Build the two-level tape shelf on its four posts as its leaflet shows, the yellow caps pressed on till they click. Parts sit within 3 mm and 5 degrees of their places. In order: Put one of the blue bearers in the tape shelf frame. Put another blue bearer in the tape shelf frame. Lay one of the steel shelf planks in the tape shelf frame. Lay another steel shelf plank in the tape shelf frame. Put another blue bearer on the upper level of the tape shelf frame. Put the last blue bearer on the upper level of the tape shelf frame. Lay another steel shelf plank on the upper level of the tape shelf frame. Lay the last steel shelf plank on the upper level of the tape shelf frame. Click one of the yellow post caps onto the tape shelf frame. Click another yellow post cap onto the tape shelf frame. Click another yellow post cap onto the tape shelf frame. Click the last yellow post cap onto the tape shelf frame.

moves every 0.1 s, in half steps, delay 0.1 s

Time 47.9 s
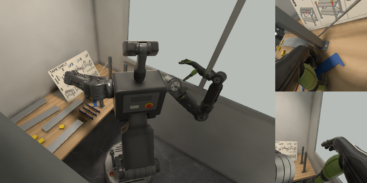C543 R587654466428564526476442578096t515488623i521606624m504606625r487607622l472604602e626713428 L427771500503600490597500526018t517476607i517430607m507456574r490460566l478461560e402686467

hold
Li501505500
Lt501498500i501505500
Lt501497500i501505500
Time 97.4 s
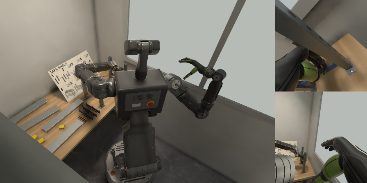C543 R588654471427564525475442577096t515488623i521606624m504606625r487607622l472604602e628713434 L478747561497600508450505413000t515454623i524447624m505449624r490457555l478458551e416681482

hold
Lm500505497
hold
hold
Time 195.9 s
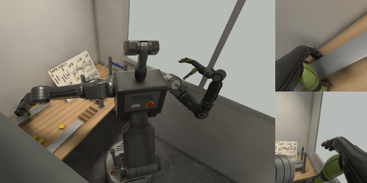C543 R588654470427564525475442577096t515488623i521606624m504606625r487607622l472604602e628713434 L312766443499600501586501449074t515497624i524409625m507409625r490460566l478461560e383668406

L496498506500508500500
Re500500500 L496498504500506500500
L496498502500506500500
hold
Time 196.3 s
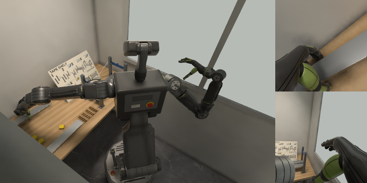C543 R588654470427564525475441577096t515488623i521606624m504606625r487607622l472604602e628712434 L310765444499600501583501444074t515497624i524409625m507409625r490460566l478461560e383669407

L502504502
hold
hold
hold
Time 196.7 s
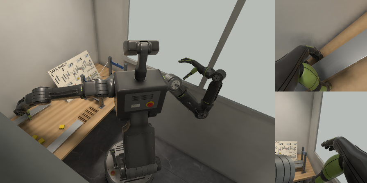C543 R588654470427564525475442577096t515488623i521606624m504606625r487607622l472604602e628713434 L310766444500600501583501444074t515497624i524409625m507409625r490460566l478461560e383670407

Lt500488501i500511501m500510501
Lt500486501i500514501m500512501
Lt500487500i500513500m500512500
Lt500498500i500500499m500501500
Lt501484498i499506499m500505498r500500498l501500498
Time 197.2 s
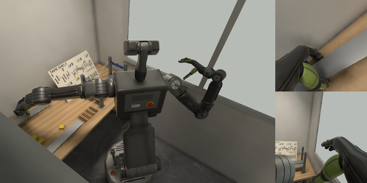C543 R588654470427564525475442577096t515488623i521606624m504606625r487607622l472604602e628713434 L310766444500600501583501444055t515488625i524419626m507418626r490460566l478461560e383670407

Lt502468493i499514498m499513496r500500497
Lt503458488i498520497m499519495l501500497
Lt503460488m499519495r500500497
Lt504458487i498524496m499523494r500500497l501500497
Lr500500497
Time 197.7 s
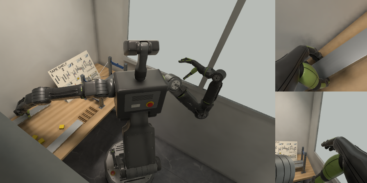C543 R588654470427564525475442577096t515488623i521606624m504606625r487607622l472604602e628713434 L310766444500600501583501444052t515485624i523419625m506418625r490460563l479461557e383670407

L502494502t503461488i499523496m500522494r500500497l500500498
L504486500t503463489i499520496m500519495r500500497l500500498
L506476498500498500500t502468492i499517497m500516496l500500498
L506462496t502473494i499514498m499514497r500499497l500499498
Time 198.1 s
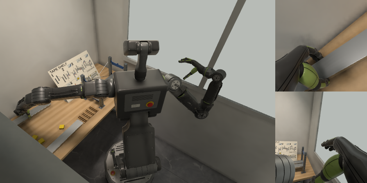C543 R588654470427564525475442577096t515488623i521606624m504606625r487607622l472604602e628713434 L311765444500600502582501443052t515486625i524419625m507419625r490460559l479461554e384669406

L508458499t502476496i499512499m499512498
L506462498t501477496m499511498
L506476500t501478496m500511498r499499499l500499499
Lt502475495i499513498m500512497
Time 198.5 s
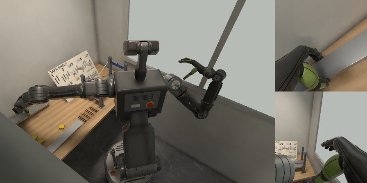C543 R588654470427564525475442577096t515488623i521606624m504606625r487607622l472604602e628713434 L312758443500600501583501444053t515487625i524419625m506419625r491459557l479460552e384663402

Lt503468492i498517497m500516496r499498499l500499499
Lt503461488i498521496m499520494
Lt504459488l500499500
Lt503460488
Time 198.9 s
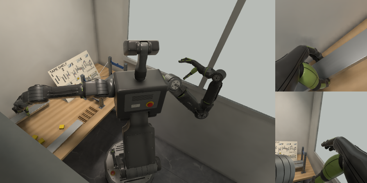C543 R588654470427564525475442577096t515488623i521606624m504606625r487607622l472604602e628713434 L312757443500600501583501444052t515486624i524420625m507419625r490457556l478459551e384662401

Lt503462489m500519495
Lt503465491i499519497m500517496
Re500500500 Lt502469493i499516498m500515497e503506492
Lt502473494i499514498m499514497
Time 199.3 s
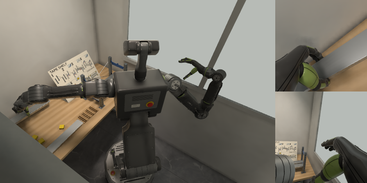C543 R588654470427564525475442577096t515488623i521606624m504606625r487607622l472604602e628713434 L312757443500600501583501444052t515486624i524420625m507419625r490457556l478458551e384662401

Lt502475495i498513498m499513497
Lt502477495m499512497
Re500502500 Lt502476495e503508492
Lt502472494i499515498m500514497
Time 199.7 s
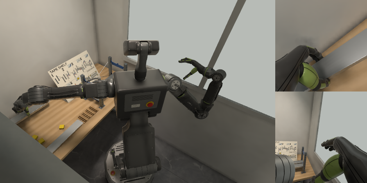C543 R588654470427564525475442577096t515488623i521606624m504606625r487607622l472604602e628713434 L312757443500600501583501444052t515487624i523419625m506419625r490457556l478458551e385663400

Lt502466492i499518497m500516496
Re500502500 Lt503464491i499519497m500518496e503506492
hold
Lm499517496e504508494
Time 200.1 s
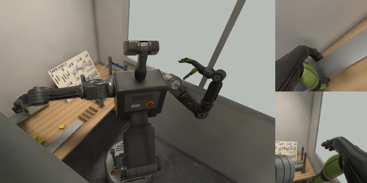C543 R588654470427564525475441577096t515488623i521606624m504606625r487607622l472604602e628713434 L312757443500600501583501444052t515486624i524420625m507419625r490457556l478458551e385664399

Lt502466491i499518497
Re500500500 Lt502467492i499517497m499515496e503510490
Lt502469493i499516498
Lt502470493m500514496e505512492
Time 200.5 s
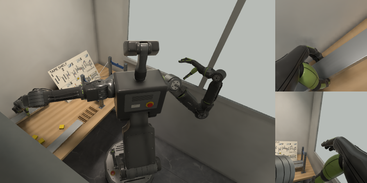C543 R588654470427564525475442577096t515488623i521606624m504606625r487607622l472604602e629713434 L312757442500600501583501444052t515487624i524420625m506419625r490457556l478458551e385666397

Lt502470494i498515498
Lt502471494e507512490
Lm499514497
hold
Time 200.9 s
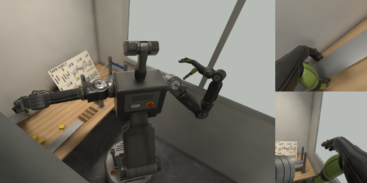C543 R588654470427564525475442577096t515488623i521606624m504606625r487607622l472604602e628713434 L312757442500600501583501444052t515487624i523420625m507420625r490457556l478458551e386668395

hold
hold
L510488505t502470494
L522478504
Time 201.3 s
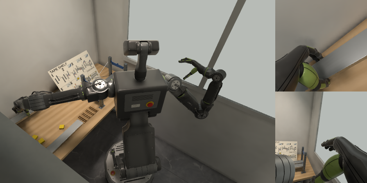C543 R588654470427564525475442577096t515488623i521606624m504606625r487607622l472604602e628713434 L312757443500600501583501444052t515487624i523420625m506419625r490457556l478458551e386668395

L542466499
L564452497
L579442496
L584438498t502469493i499516498e546488423
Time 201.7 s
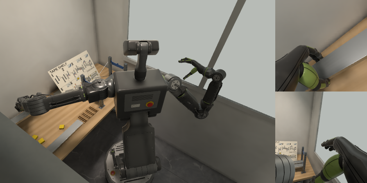C543 R588654470427564525475442577096t515488623i521606624m504606625r487607622l472604602e628713434 L321750442500600501583501444052t515487624i523420625m506419625r490457556l478458551e390665384

L588438509e545494431
L587438523502500500500e538496449
L581442538t502468492m500515496e524500470
L574444552
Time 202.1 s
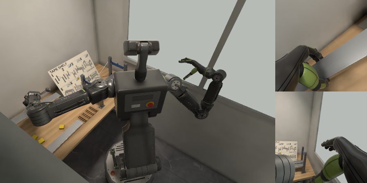C543 R588654470427564525475441577096t515488623i521606624m504606625r487607622l472604602e628713434 L339737443499600502583502445052t515487624i523420626m506419625r490457556l478458551e400663370

L567448565498500498500
L562452577498498498500
L556456584
L550456586
